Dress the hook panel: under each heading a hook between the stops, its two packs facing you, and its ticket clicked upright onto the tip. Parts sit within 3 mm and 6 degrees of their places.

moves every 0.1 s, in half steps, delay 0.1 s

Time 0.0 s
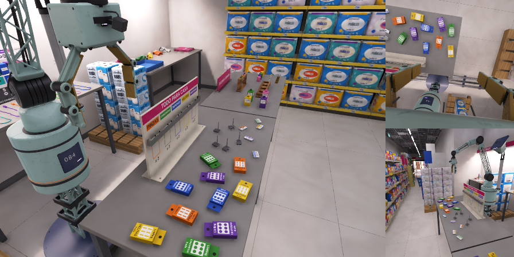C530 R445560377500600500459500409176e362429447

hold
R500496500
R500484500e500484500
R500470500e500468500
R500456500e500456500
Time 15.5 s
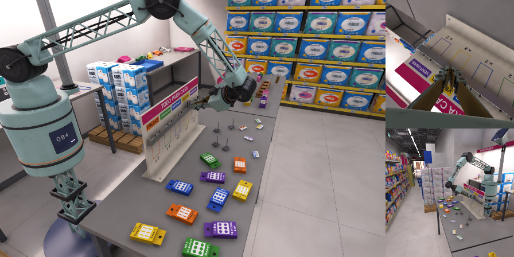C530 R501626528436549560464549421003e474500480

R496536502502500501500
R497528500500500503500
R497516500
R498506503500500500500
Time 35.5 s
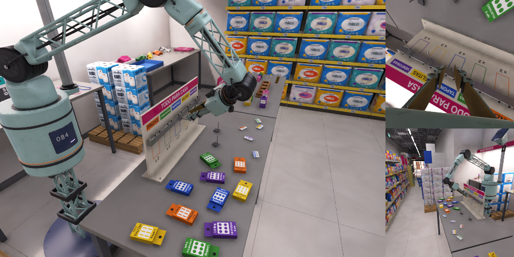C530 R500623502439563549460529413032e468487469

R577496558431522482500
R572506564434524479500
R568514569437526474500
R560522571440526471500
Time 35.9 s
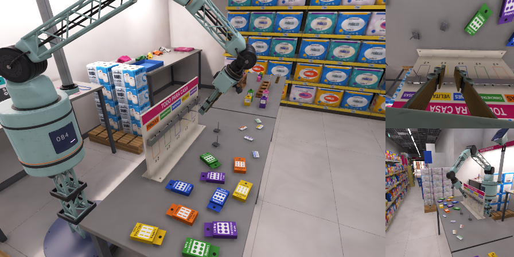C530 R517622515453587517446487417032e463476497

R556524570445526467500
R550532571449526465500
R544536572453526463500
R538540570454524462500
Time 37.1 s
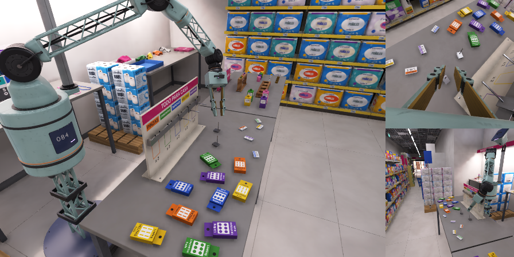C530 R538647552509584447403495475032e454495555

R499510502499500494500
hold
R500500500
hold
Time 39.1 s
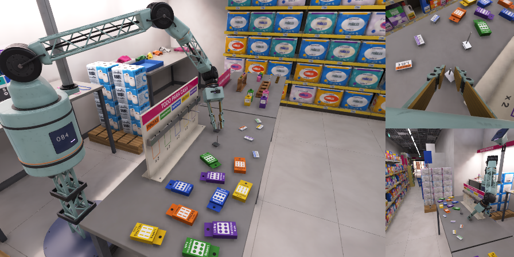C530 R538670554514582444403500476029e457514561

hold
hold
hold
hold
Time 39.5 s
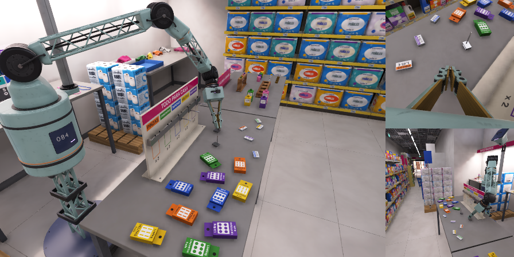C530 R538670554514582444403500476003e457514561

hold
R500498500
R500488500
R499470492502500504500
R498440479502500514500
R495418459502500524500
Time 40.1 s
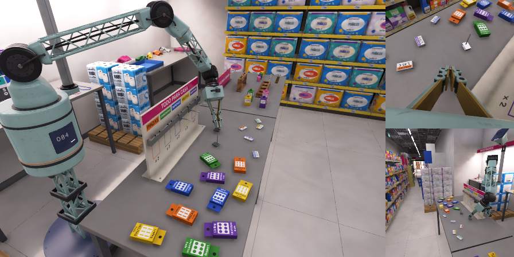C530 R538666553513582444403499475003e457508559

R490412436504500535500
R485418418507500542500
R481428407510502547500
R472436403511502550500
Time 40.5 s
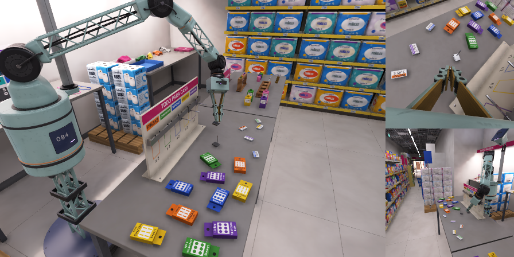C530 R536650541498585447406481473003e459499549

R467442399511500550500
R460446399514500549500
R454452400514500549500
R450456399516502549500
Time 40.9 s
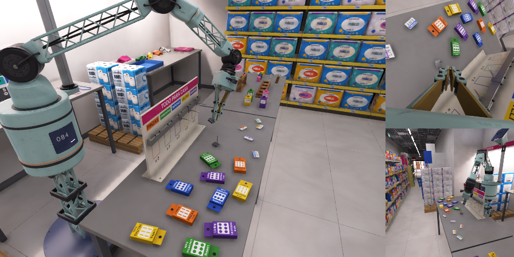C530 R529637521470584455417454469003e465495530

R444458403519502548500
R439460404521502550500
R431464408524502549500
R427466413525502548500
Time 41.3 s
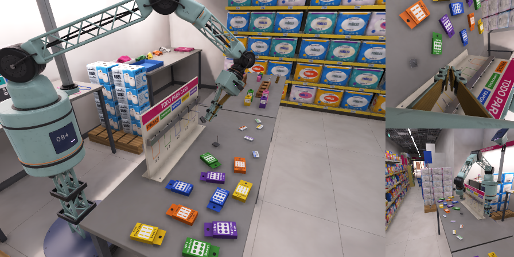C530 R516627499441575469437434459003e471497506

R419468417528504547500
R411470425528506547500
R403476437530506547500
R401482453531506542500
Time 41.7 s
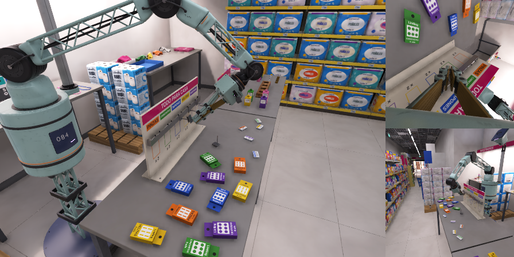C530 R501622484423561482455427448003e473499493

R410492474524506535500
R429498493518506526500
R456502503
R478504504
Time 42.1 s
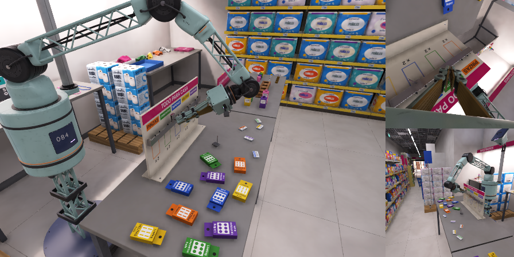C530 R483619478410543495470429436003e474501482

R492502501500500503500
hold
hold
hold
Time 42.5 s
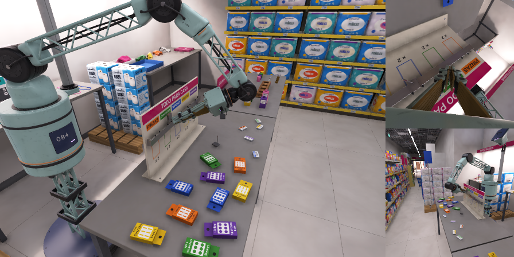C530 R480620478409540496472429435003e474501482

R499508504
R498518506501502498500
R496522505
R496522502
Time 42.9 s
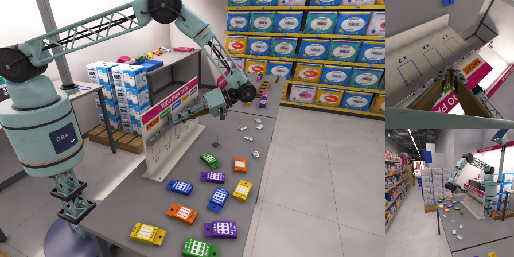C530 R480621479409541496471430435003e475502482

R496524502
R499528502
R497534500500500500500
R497536500
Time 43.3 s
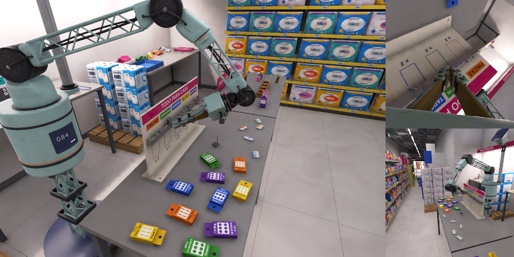C530 R480627479409541497471430435003e476506482

R499530502500500503500
R499516502
R497506500
R497502500
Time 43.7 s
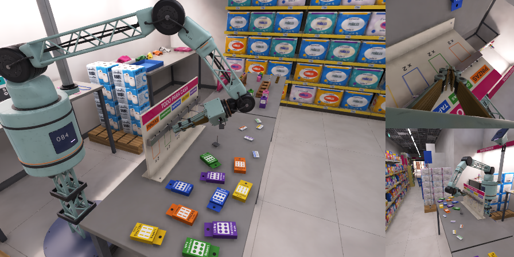C530 R480632479408539497472429435003e477512482

hold
hold
R497502500500500500526
hold
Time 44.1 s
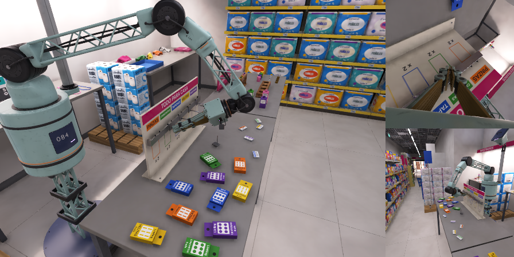C530 R480632479408539497472430435003e477512482

hold
hold
hold
hold
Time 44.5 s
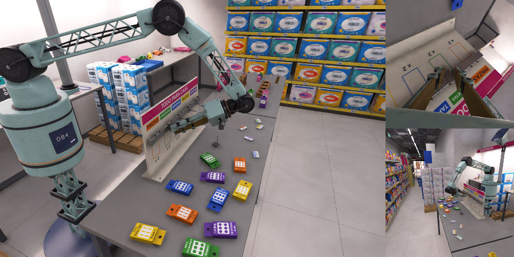C530 R479633479408539497472429435032e477512482

hold
hold
R506494505500500497500
R519490508496498492500
R546488518480496483500
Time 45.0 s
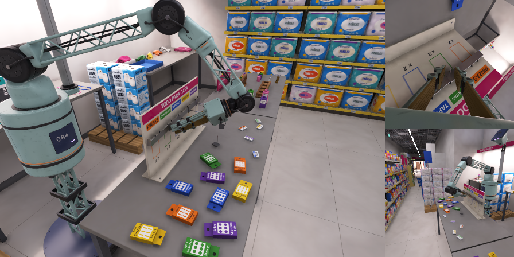C530 R480632480409541497471430435032e477511482

R569492528461496472500
R587498533447498464500
R591504534442502458500
R592514537442504453500
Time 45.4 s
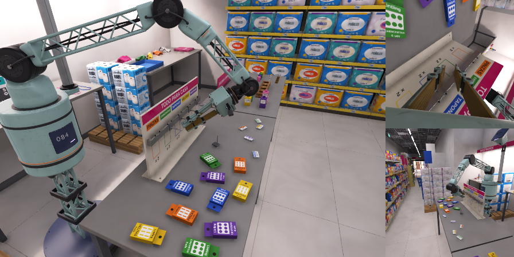C530 R495631485418555482457421457032e476507492

R589518540444506452500
R585522542445508450500
R584528544447510447500
R576532548451510445500
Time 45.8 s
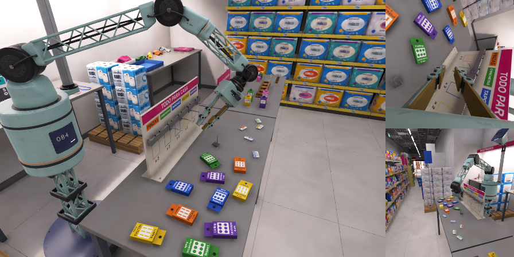C530 R514634493437567461430429492032e474506508

R571532552453512442500
R563536556456514438500
R555540557459514438500
R541542552466512441500
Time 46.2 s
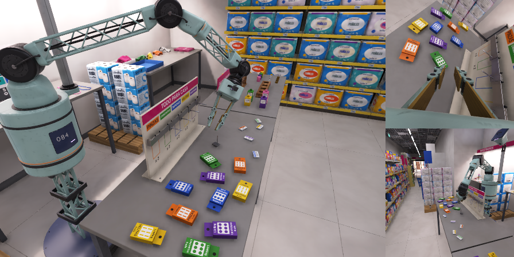C530 R529642506462572442407470523032e470511528

R530542544473510448500
R514532528483506463500
R507524515491502479500
R502512504
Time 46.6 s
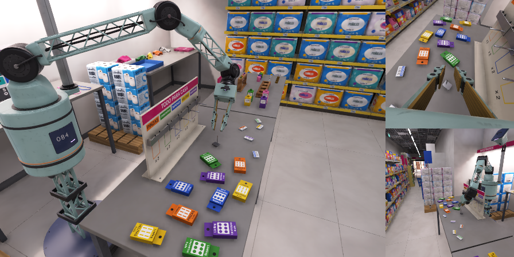C530 R533649512477570433405498531032e468513537

R500504500501498496500
hold
hold
R500518503
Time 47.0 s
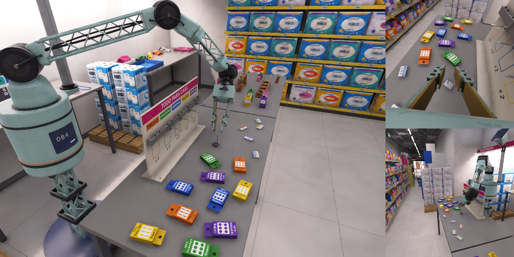C530 R533650512479571432405501530032e467512538

R501540506502500501500
R501566506
R499578504
R499570502
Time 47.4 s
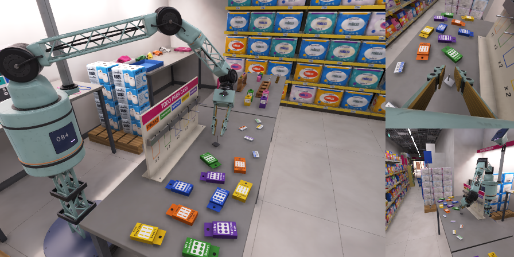C530 R533662513478571433405499530032e469522539

R500554503
R500532500
R500518500
R500506500
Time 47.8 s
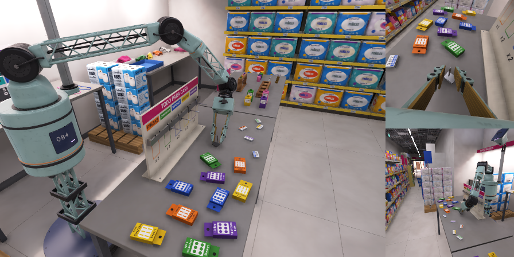C530 R533670513478571432405500530032e470529540

hold
hold
hold
R500500500500500500468
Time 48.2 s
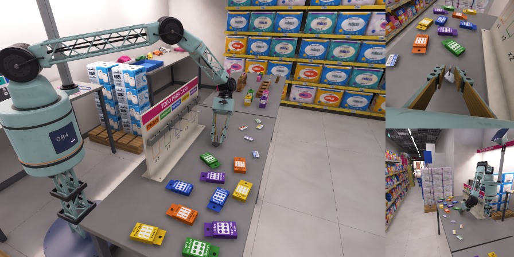C530 R533670513479571433405500530032e470529540

hold
hold
hold
hold
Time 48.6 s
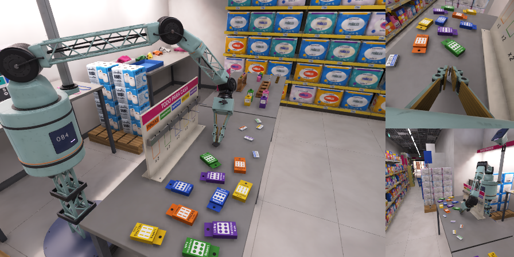C530 R533670513479571433405500530005e470529540

hold
hold
hold
R500496500
R501486498
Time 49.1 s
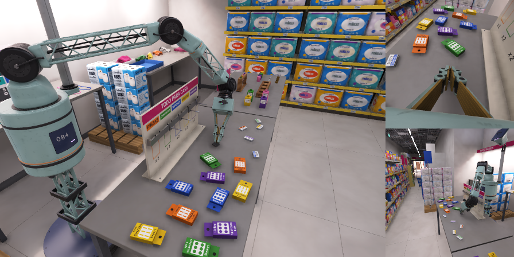C530 R533670513479571433405500530003e470529540

R497464488503498507500
R491436471506496519500
R482416453509494531500
R474410434512494541500
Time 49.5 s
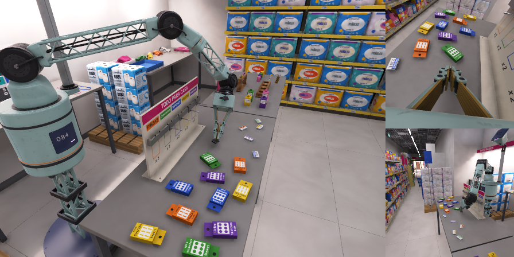C530 R531658508474571434404488525003e470519535

R465414423515492548500
R457418417515492551500
R451424418517494552500
R444430417518494550500
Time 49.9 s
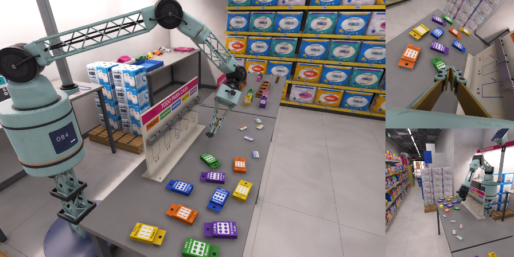C530 R523641492456567441412455515003e472508520

R437438417521494550500
R431442418524494549500
R427448420528494550500
R422454421528496550500
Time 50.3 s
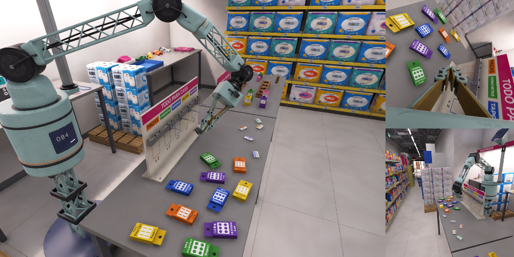C530 R511630477440561448428431501003e473503509

R414460425531498550500
R410466430533498546500
R404472435536500546500
R399478442537502544500
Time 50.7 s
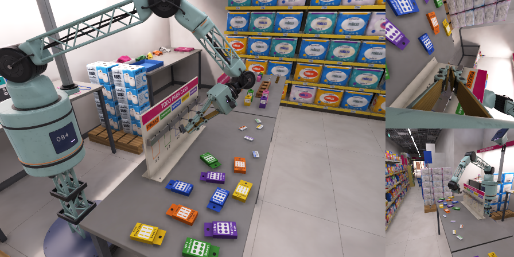C530 R490621460422549460457413477003e473497490

R401488456537502541500
R411496473534502535500
R432502488526502526500
R460504498514502515500
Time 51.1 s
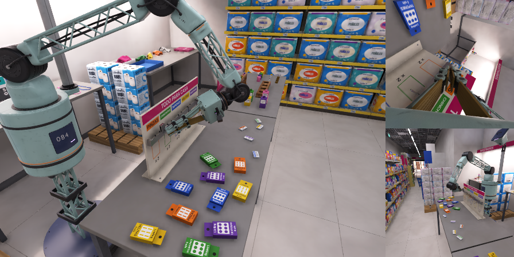C530 R473620453412538470477413458003e472496481

R480504503505502506500
hold
hold
hold
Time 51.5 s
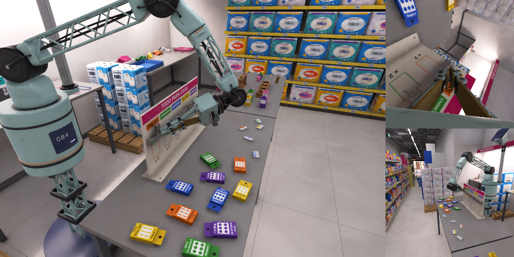C530 R469620453411535472480413454003e473497479

R499508502500502500500
R498516503
R498520503
R496520502
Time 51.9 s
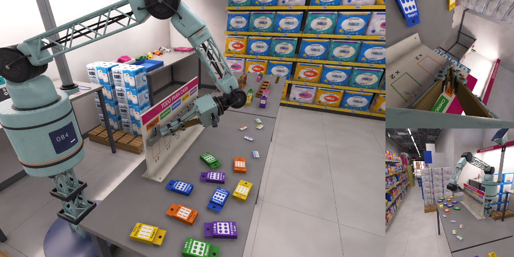C530 R469622454410535473480413455003e473498479

R496524502
R497528500
R500534500502502501500
R500534500
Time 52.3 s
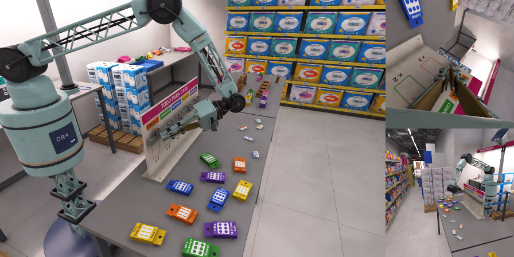C530 R468628454410535473480413455003e474502479

R500526500502500501500
R500514500
R500506500500500500500
R500502500500500500500
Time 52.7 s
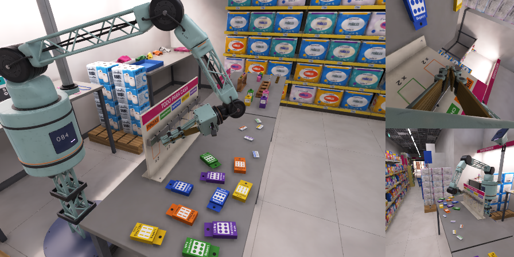C530 R468632454410534474481413454003e476508478

hold
hold
R500502500500500500526
hold
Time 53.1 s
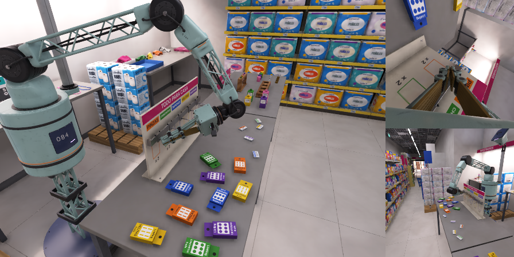C530 R468632454409533474481413454003e476508478

hold
hold
hold
hold
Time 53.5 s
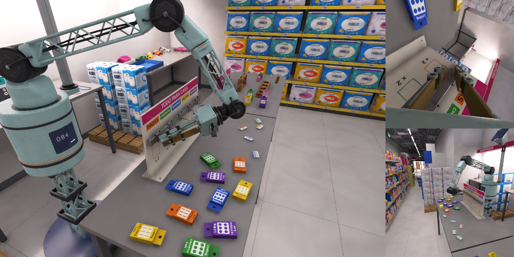C530 R468633454409533474482413454032e476509478

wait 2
R507496500500500497540
R522496501497500493540
R550496496487500481540
R576500491476502468500
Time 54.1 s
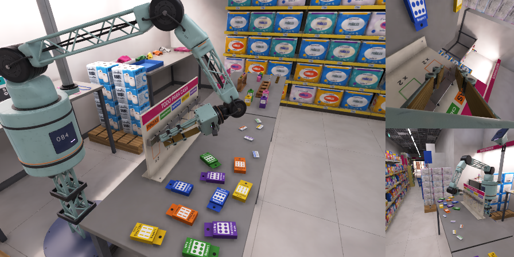C530 R470632454410535474480413454046e476508479

R596504480468506459500
R602514472464508454500
R606520466464510454500
R605520465465512453500
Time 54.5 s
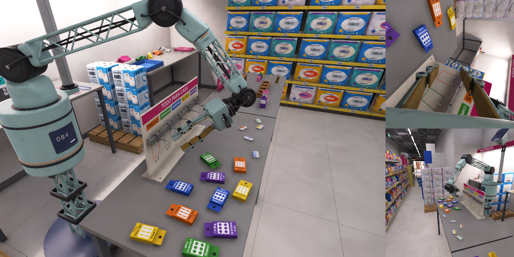C530 R489633450420551468455414475074e475504479

R605524460466514451500
R604526459466516451500
R605526457466516451500
R605528457469518450500
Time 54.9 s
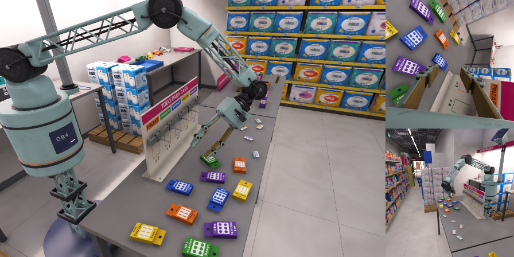C530 R511637443435566462429430502074e476506478

R603530456469518450500
R603532456472520450500
R602536458473520448500
R599536458475522450500
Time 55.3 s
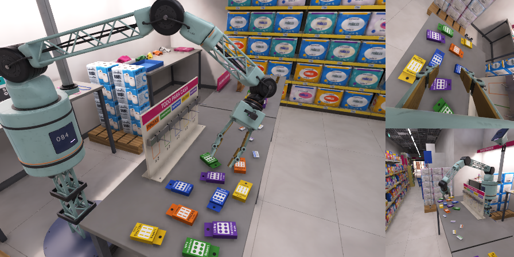C530 R535644433453576455412464530074e478514475

R585536465477520454500
R568538470481516459500
R542528483487510471500
R520518492493504483500
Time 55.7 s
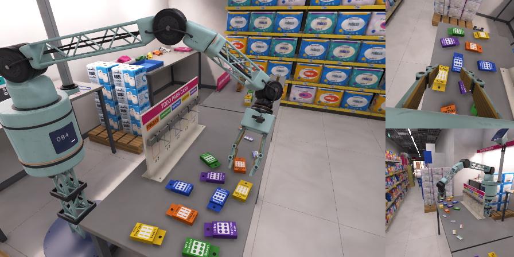C530 R550651426466580450412492547074e479520474

R507512497497500490500
R501504498
hold
hold
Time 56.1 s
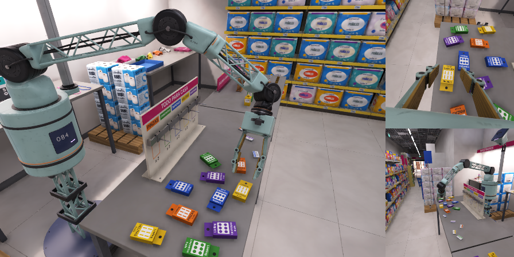C530 R553653425471581448413500549074e479520474

R502520501
R503542502
R504570501502500501500
R503578500
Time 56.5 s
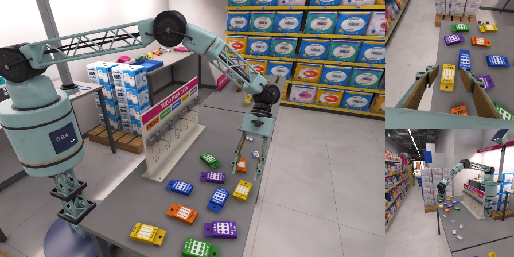C530 R553657425472581449413500549074e479522474

R500570500
R500554500
R500534500
R500520500
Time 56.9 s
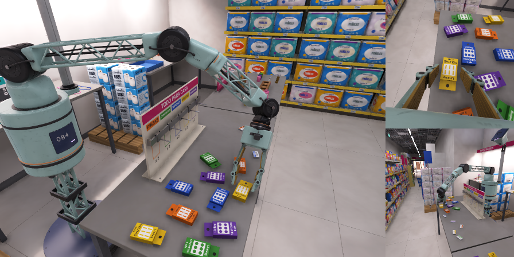C530 R553672425471581449413499549074e482537474

hold
hold
hold
hold
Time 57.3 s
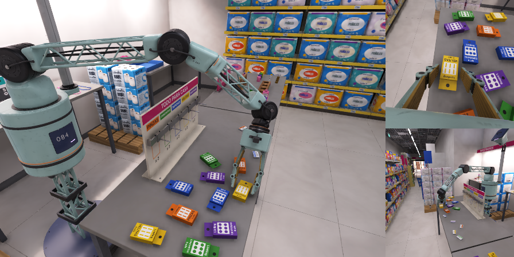C530 R553674425471581449413500549074e482537474

R500500500500500500479
hold
hold
hold
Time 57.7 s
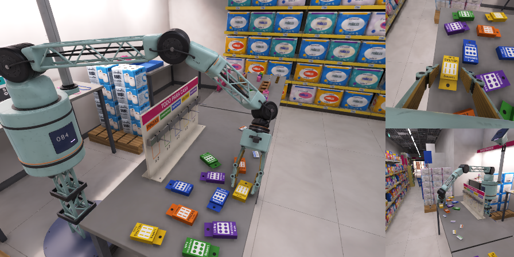C530 R553674425471581449413500549069e482537474

hold
hold
hold
R500492503
R501480508502498501500
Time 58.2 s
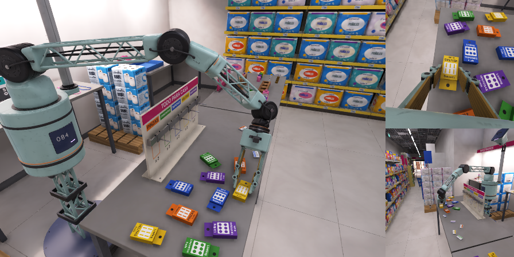C530 R553674425471581449413500549054e481537474

R503456530511490508500
R504440552523482516500
R502436576534476522500
R495446592540472527500
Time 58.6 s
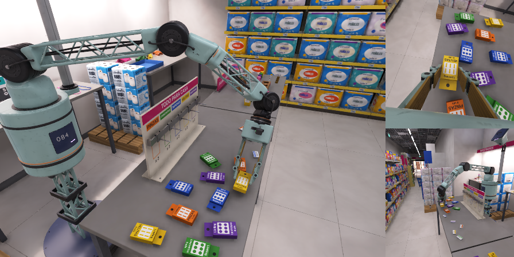C530 R554664433470584455409489540054e481530475

R489456601543468529500
R482462603546466528500
R478468602547466527500
R473472602548466525500
